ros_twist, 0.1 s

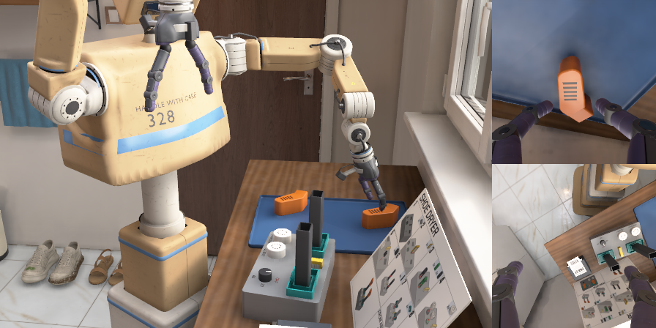R 342 -223 1364, 0 0 -100, 0 100 0, 126, tips 0 -74 146, 0 74 147. L 425 440 925, 19 28 -94, -82 57 1, 54, tips 0 36 146, 0 -35 147. Base. Camera 1060 -906 1626, -59 71 -38, 77 64 -1

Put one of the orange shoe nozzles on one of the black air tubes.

right_twist: {linear: {x: 0.000, y: -0.004, z: -0.001}, angular: {x: 0.00, y: 0.00, z: 0.00}}
right_gripper: {position: 0.126}
right_thumb: {thumb_x: 0.000, thumb_y: 0.000, thumb_z: 0.000}
right_index: {index_x: 0.000, index_y: 0.000, index_z: 0.000}
left_twist: {linear: {x: 0.000, y: 0.000, z: 0.000}, angular: {x: 0.00, y: 0.00, z: 0.00}}
left_gripper: {position: 0.055}
left_thumb: {thumb_x: 0.000, thumb_y: 0.000, thumb_z: 0.000}
left_index: {index_x: 0.000, index_y: 0.000, index_z: 0.000}
cmd_vel: {linear: {x: 0.000, y: 0.000}, angular: {z: 0.00}}
